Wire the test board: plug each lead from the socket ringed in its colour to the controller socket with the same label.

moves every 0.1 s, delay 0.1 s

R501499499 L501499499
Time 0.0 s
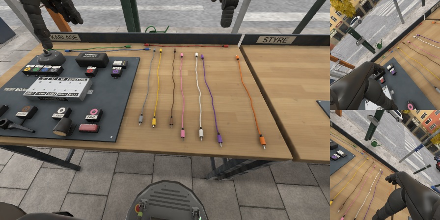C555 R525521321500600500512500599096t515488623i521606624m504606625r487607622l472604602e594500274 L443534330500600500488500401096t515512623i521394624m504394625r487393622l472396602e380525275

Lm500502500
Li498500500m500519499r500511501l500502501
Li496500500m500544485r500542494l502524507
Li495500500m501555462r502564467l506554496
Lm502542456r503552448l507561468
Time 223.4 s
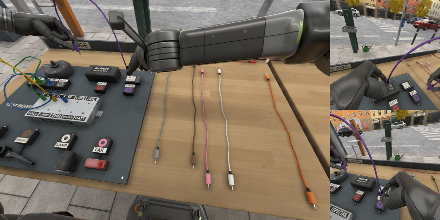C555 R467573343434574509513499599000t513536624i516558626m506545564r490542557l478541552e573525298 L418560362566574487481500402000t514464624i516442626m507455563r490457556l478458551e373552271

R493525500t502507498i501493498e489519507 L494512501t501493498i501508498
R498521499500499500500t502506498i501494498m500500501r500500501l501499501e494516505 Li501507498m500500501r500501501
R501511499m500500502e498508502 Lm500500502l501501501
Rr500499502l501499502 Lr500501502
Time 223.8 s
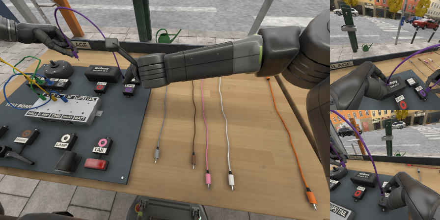C555 R462584344434574509512499599001t513536624i516558626m506545563r490543556l478542551e567532301 L414566363566574486480500402001t514464624i516441626m507455563r490457556l478458551e373554272

L501499499l501501501
hold
hold
hold
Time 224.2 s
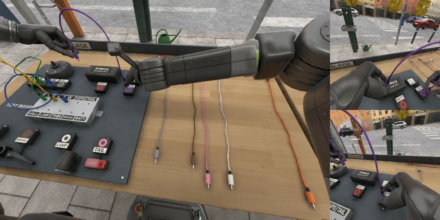C555 R462586344434574509512499599001t514536624i516559626m506545565r490542558l479541553e567533301 L414567364566574487480500402001t514465624i516442626m507455565r490458558l479459552e373554272

hold
R502497499 L502497498
hold
R502498499 L502497498
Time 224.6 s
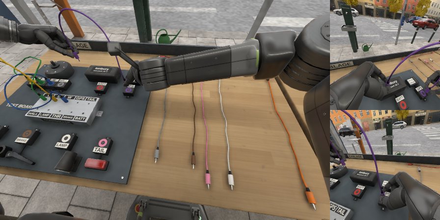C555 R463586344434574509512499599001t514536624i516559626m506545565r490542558l479541553e568533301 L414567363566574486480500402001t514465624i516442626m507455565r490458558l479460553e373554272

hold
hold
hold
R501502500
R500506500
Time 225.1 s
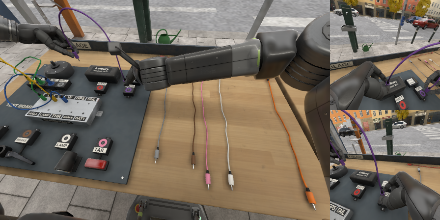C555 R463586344434574509512499599001t514536624i516559626m506545565r490542558l479541553e568533301 L414567363566574487480500402001t514465624i516442626m507455565r490458558l479460553e373554272

R500507500
R501506499
R501506499
R501506499
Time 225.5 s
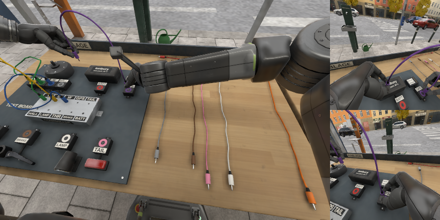C555 R463589344434574509512499599001t514536624i516559626m506545565r490542558l479541553e568535302 L414567363566574487480500402001t514465624i516442626m507455565r490458558l479460553e373554272

R501504499
hold
hold
hold
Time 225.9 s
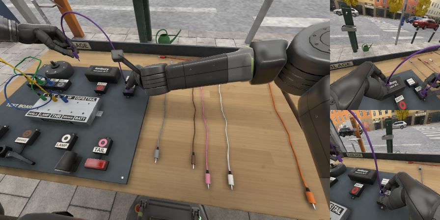C555 R463590345434574509512499599001t514536624i516559626m506545565r490542558l479541553e568537302 L414567363566574487480500402001t514465624i516442626m507455565r490458558l479460553e373554272

Rt501508498i501493498
R500500499t502512496i502488496
R500501499501501500500t502517494i502484494m500500499r500501499l500501499
R501503498t502518494i502482493r500501498
R501504498501501500500t502520493i503480492m500500498
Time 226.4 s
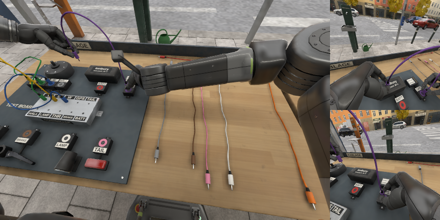C555 R463591345434574509512499599000t514536624i516559626m506545565r490542558l479541553e567537302 L414567363566574487480500402001t514465624i516442626m507455565r490458558l479460553e373554272

R501504498l500500499
R501504498e496501501
R501504499
hold
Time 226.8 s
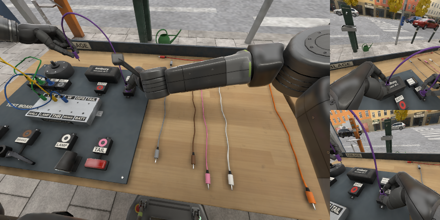C555 R463592344434574511513498599000t515537624i518559626m506545563r490543556l478541551e567538302 L414566363566574487480500402001t514465624i516442626m507455565r490458558l479460553e373554272

hold
hold
Rt502514495i501484494
Rt500505498i500495498
Rt500499500i500501500
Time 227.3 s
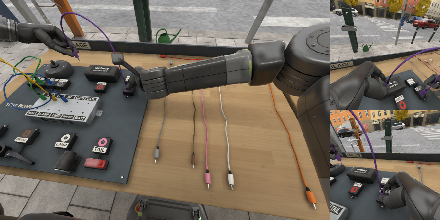C555 R463592344434574511513498599000t515537624i518559626m506545563r490543556l478541551e567538302 L414566363566574487480500402001t514465624i516442626m507455565r490458558l479460553e373554272

Ri500501500
Rt500498500i500502500
Rt500498500i500502500
Rt500497500i500503500
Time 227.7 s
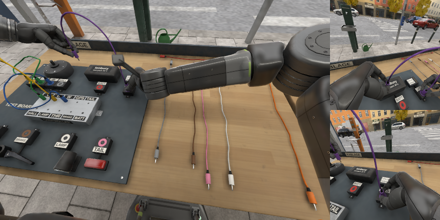C555 R463593344434574510513498599003t515535624i517561626m506545563r490543556l478541551e567538302 L414566363566574486480500402001t514465624i516442626m507455565r490458558l479460553e373554272

hold
Ri499501500m500499504r500498502l500499502
Rt500499500m500499506r500499504l500499503
R501498499500500498500t500497500i498502499m500500506l501497504
